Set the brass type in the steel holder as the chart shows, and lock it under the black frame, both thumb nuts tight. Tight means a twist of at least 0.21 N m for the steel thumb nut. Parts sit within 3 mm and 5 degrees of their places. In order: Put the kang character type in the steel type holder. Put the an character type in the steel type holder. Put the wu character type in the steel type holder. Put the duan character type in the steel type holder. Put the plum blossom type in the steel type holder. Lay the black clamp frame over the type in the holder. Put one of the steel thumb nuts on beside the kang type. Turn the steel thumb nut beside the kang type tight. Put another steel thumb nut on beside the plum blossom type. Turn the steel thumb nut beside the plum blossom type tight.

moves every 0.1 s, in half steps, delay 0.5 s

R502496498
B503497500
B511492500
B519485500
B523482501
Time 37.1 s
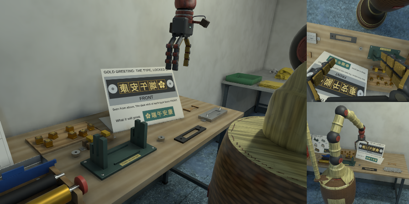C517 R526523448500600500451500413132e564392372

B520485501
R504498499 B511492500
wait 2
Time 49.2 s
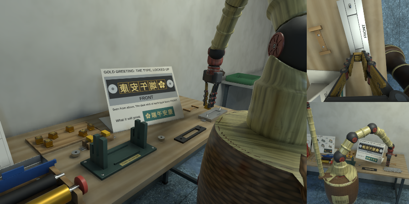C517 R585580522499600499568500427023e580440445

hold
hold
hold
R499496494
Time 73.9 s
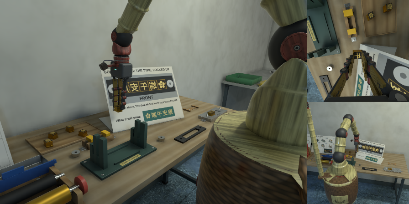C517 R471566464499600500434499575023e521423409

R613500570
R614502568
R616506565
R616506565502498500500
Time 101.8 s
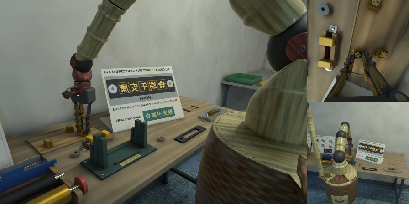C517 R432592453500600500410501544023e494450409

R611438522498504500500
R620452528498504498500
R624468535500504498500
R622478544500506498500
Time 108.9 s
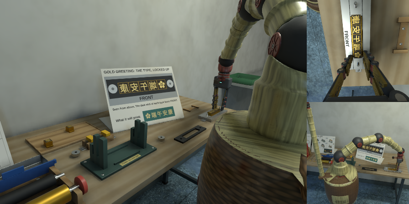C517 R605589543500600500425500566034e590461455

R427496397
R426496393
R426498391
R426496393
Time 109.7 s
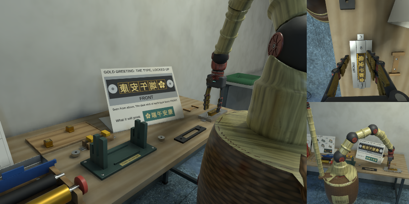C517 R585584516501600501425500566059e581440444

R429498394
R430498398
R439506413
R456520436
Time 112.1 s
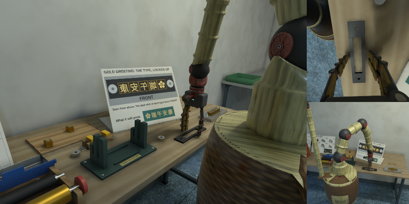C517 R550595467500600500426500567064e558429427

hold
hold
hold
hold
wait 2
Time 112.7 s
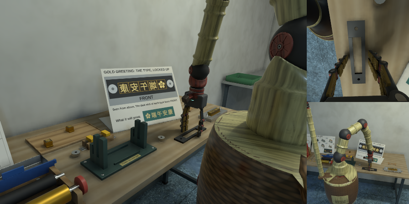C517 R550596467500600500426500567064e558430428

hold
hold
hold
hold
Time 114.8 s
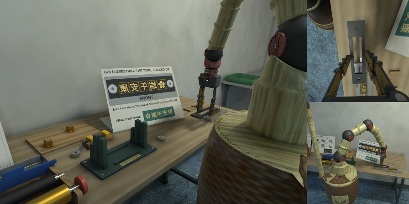C517 R576580504500600499426500567047e575431436

R537520549
R519522525
R508516509
R500508498
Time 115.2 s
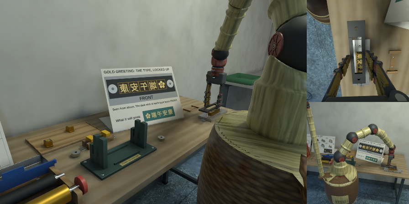C517 R589580522500600499426501567047e581439443

R499500496
hold
hold
R500498498
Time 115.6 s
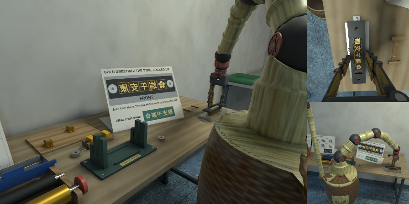C517 R596585532500600500426501567047e585449450

R498502498
R498506498
R500508498
R501512496
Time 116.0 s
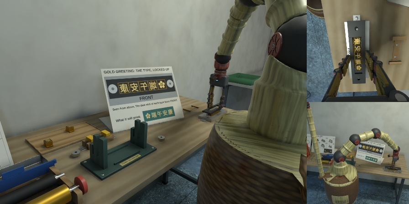C517 R596585532500600500426500567047e585450450

R501512496
R501512496
R500510498
R499508496
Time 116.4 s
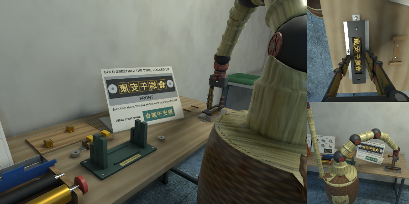C517 R595587532500600500426500567047e585451450

R502504498
R502500498
hold
hold
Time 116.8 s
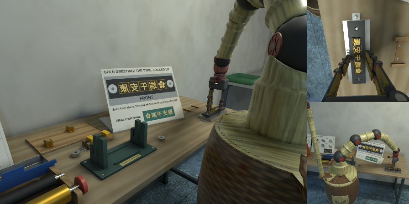C517 R595591532500600500426500567047e585453451

R499498496500500502513
hold
hold
hold
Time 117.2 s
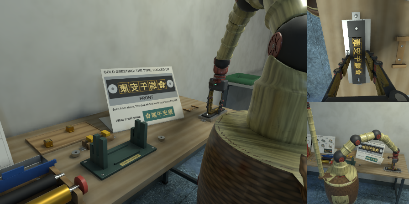C517 R595591532500600500426500567047e585454452

R502496498500500500500
hold
R502492498
R502484498
R497468495500498500500
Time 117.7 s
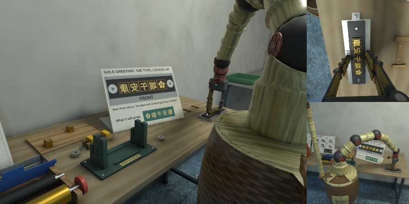C517 R595592532500600500426500567055e586454452

R491448488500494500500
R476440472500482500500
R455448450500466500500
R433468426500452500482
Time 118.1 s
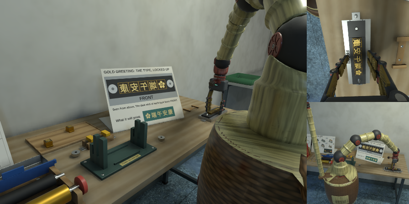C517 R595591532500600500426500567060e586454452

R420482413500440500500
R413492406500434500500
R410496404498432500500
R410498402498432500500
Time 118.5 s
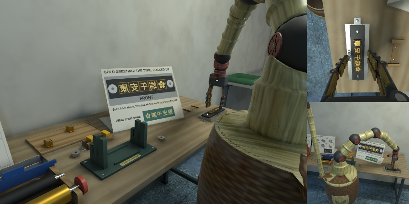C517 R593583530500600500422500563060e584447448

R410498404498432500500
R410498402498434500500
R408496403498434502500
R408496403498432502500
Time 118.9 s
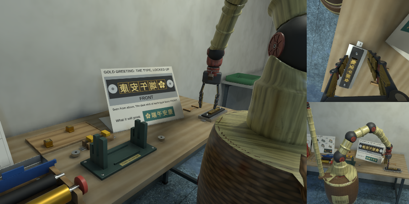C517 R575579511500600501402500521059e573432437

R410496404498432500500
R410496404498432500500
R410498402498432502500
R410498402498432502500
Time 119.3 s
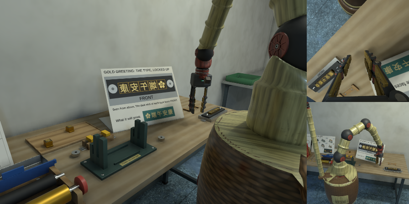C517 R556579492501600501404501473042e562425428

R410496404498434502500
R416500413498440502500
R429508427498448502500
R452522447498462502500
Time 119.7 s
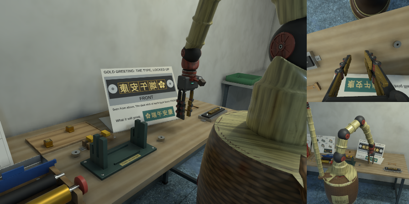C517 R537579472501600500428501431042e552420418

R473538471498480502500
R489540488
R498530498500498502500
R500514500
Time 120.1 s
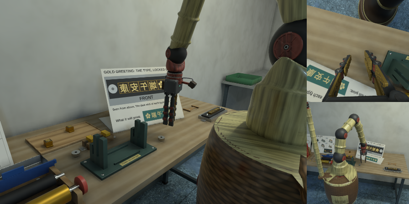C517 R521579456500600500461501408042e544418411

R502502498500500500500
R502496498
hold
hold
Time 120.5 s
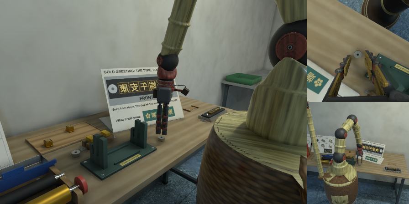C517 R514587449500600500478500402042e537423412

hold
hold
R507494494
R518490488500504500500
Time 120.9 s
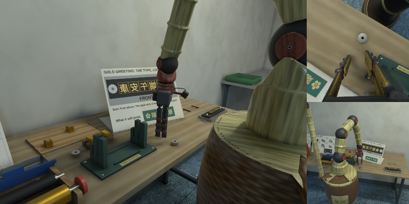C517 R514588449500600500479500402042e537423412

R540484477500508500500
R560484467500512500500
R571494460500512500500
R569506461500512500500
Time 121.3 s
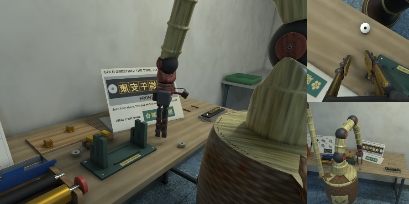C517 R514588449500600500478500402042e537423412

R551510471500510500500
R527508484
R511504492
R503500495
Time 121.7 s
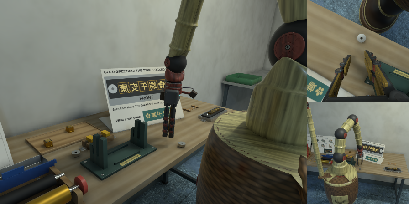C517 R525586443500600500472500404042e543419410

hold
hold
R505498495
R509502492500498500500
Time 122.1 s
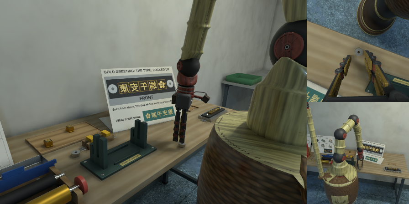C517 R532589439499600500467499406042e546420410

R511512492
R511522492502496500500
R507524494
R503516495
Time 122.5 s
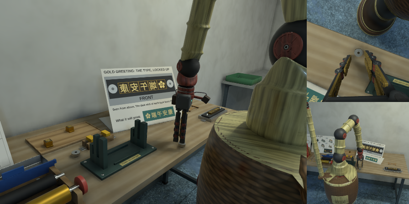C517 R532589439500600500467500405042e547420410

R500506498
hold
hold
R502496498500500500472
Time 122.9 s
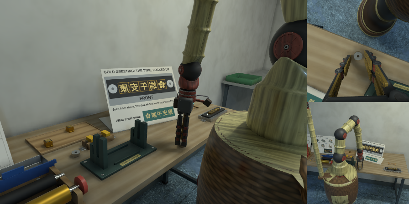C517 R534593438500600500470500405042e546423412

hold
hold
hold
hold
hold
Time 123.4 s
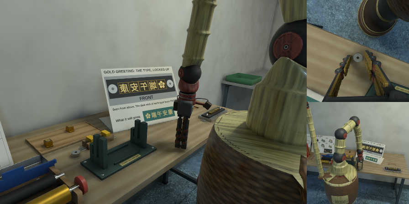C517 R534594437500600500470500405042e546424413

hold
hold
hold
hold
hold
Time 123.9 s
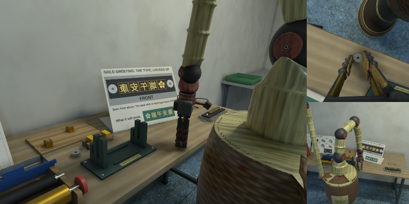C517 R534594438500600500470500405028e546424413

hold
R502490498
R502478498
R502456500
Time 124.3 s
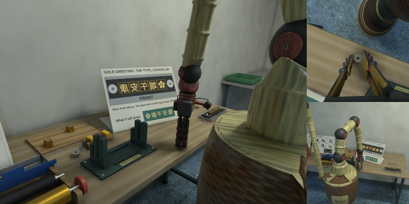C517 R534594438500600500470500405027e546424413

R505438503500498500500
R514434519500488500500
R525446542500474500500
R544468573498458498500
R558484598500446498500
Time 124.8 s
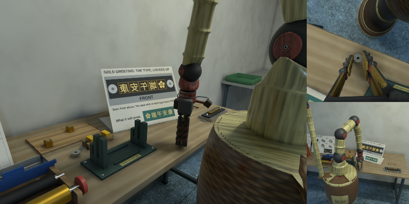C517 R534590438500600500470500405027e547420410

R566496611500438500500
R569498614502434500500
R571498612504434499500
R569496612504434497500
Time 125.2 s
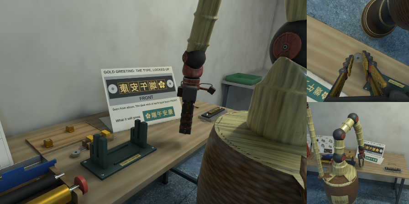C517 R539579446499600500486500401027e554414408

R569496612504434497500
R569496614504434499500
R569498614502434500500
R569498612502434500500
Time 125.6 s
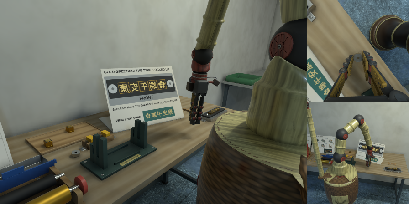C517 R553579469499600499531500405027e563419419

R566496609504436499500
R562498599504440499500
R547504576504454499500
R531512549502470500500
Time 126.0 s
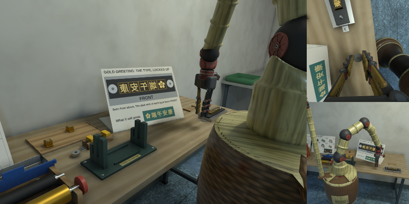C517 R565579490499600499567500425027e568424427

R515516521504486497500
R505516505
R500508498
R500500498500500500500
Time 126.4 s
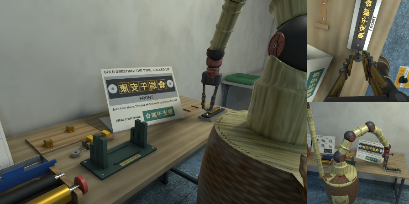C517 R579580513499600499593500464027e577435440

hold
R500498498
hold
hold
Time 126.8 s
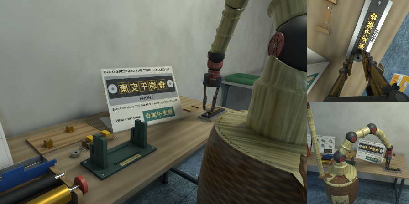C517 R581583516500600500595500470027e578439442

R499498496
R497502496
R498506498
R500506498
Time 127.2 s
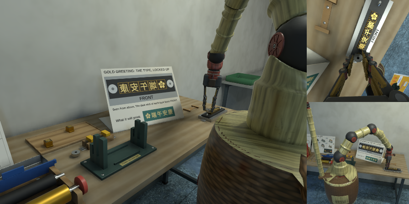C517 R581583516500600500595500470027e578439442

R502504498
R502502498
R502502498
R502502498
hold
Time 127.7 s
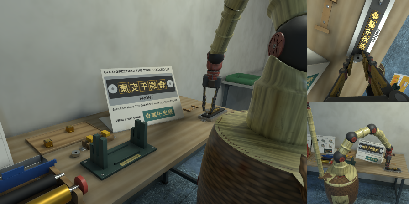C517 R581585516500600500595500470027e577440443

hold
R502498498500546502500
R502498498500592502500
R500498498500614500500
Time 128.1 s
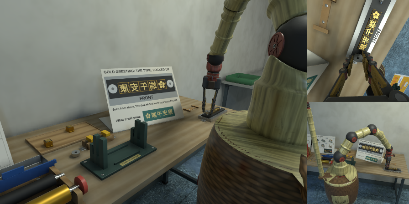C517 R581586516500600500595500470027e577441443

R500498498500614500500
R499498496500614500500
R499498496500616500500
R499498496500616500500
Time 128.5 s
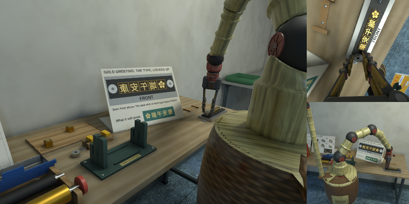C517 R581586516500600500591500460027e578441443

R499498496500616500500
R499498496500616502500
R499498496500616502500
R499498496500616502500
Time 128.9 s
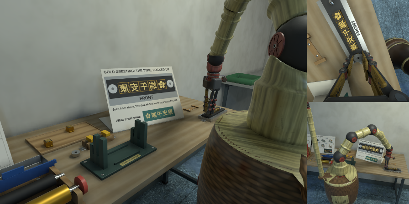C517 R581586516500600500524500403027e578441443

R498498498500616500500
R498498498500616502500
R498498498500614502500
R498498498500614502500
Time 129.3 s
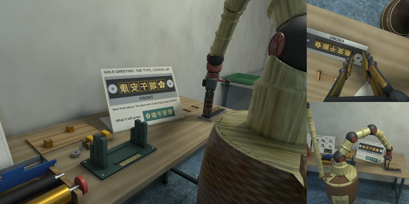C517 R581586516500600500444500417027e578441443

R498498498500616502500
R498498498500616502500
R498498498500616502500
R498498498500616502500
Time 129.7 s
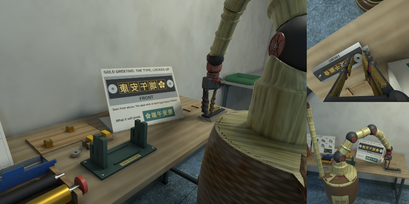C517 R581587516501600500403501475027e577441443

R498498500500616502500
R498496500500616502500
R500496500502616502500
R500496500502616500500
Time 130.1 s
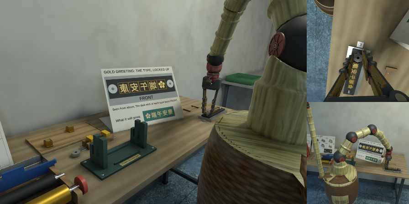C517 R581587516501600500421501562027e577441444

R500496500500616500500
R500496500502616500500
R500496500502614502500
R500496500500614502500
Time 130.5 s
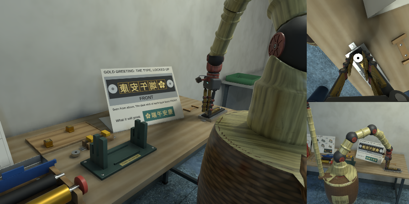C517 R581587516500600499492501600027e578441444

R500496500500608500500
R500496498500570500500
R500496498500528500500
hold
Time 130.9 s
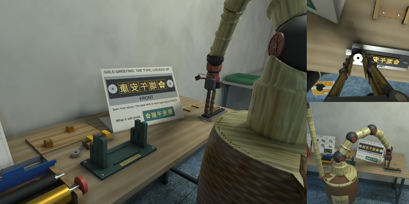C517 R581587516500600500560500580027e577441444

hold
R502496498502500500510
R502496498502500500508e501500514
Re501500516
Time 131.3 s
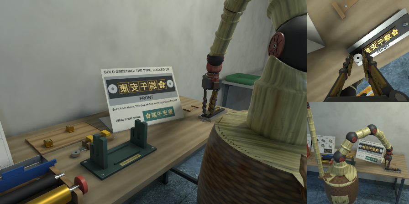C517 R581587516500600500598500521027e578441444

R502496498500500500500
hold
R500496498
R500496498500492500500
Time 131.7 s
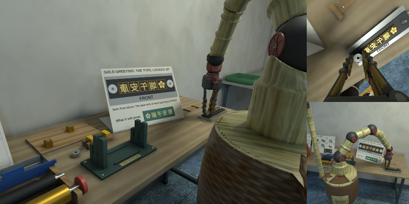C517 R581587516500600500598500520027e578441444

R500496498500454500500
R502496498500412500500
R502496498500390500500
R502496498502386500500
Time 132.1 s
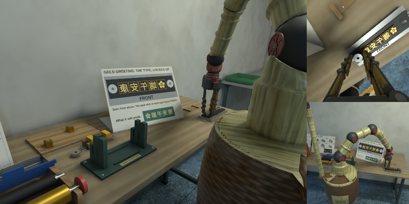C517 R581587516500600500598500520035e578440444

R502496498502386500500
R501496496500384500500
R500496498500384500500
R500496498500384500500
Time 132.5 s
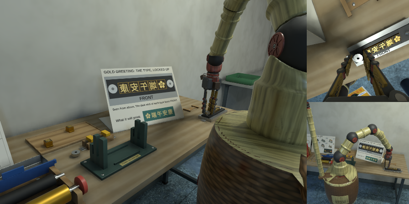C517 R581587516500600500581500558035e578440444

R502496498500386500500
R502496498500386500500
R502496498500386500500
R501496496500384500500
